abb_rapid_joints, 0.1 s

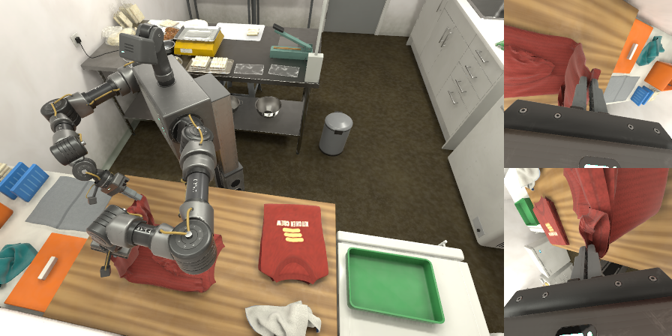R joints 88 -7 -87 91 -62 23 -35, 334 177 279, -48 43 -77, 58 -51 -64, 2. L joints 110 69 -108 126 -62 0 15, 472 350 280, 31 -28 -91, 68 -60 42, 7. Torso joints 900. Base. Camera 214 875 1143, -30 -53 -79, -84 53 -3
T_ROB_R: MoveAbsJ [87.7,-6.7,-86.6,91.1,-61.8,22.7,-34.8], vmax, fine, tool0;
T_ROB_R: g_MoveTo 2.4;
T_ROB_L: MoveAbsJ [109.9,69.1,-108.2,125.8,-62.2,-0.2,15.4], vmax, fine, tool0;
T_ROB_L: g_MoveTo 6.6;
Set_torso [899.6];
Set_base [0.0,0.0,0.0];

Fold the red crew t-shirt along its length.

T_ROB_R: MoveAbsJ [87.5,-5.5,-86.3,92.3,-61.9,22.1,-34.0], vmax, fine, tool0;
T_ROB_R: g_MoveTo 4.5;
T_ROB_L: MoveAbsJ [109.5,67.6,-107.9,125.1,-61.8,-0.1,15.5], vmax, fine, tool0;
T_ROB_L: g_MoveTo 5.9;
Set_base [0.0,0.0,0.9];
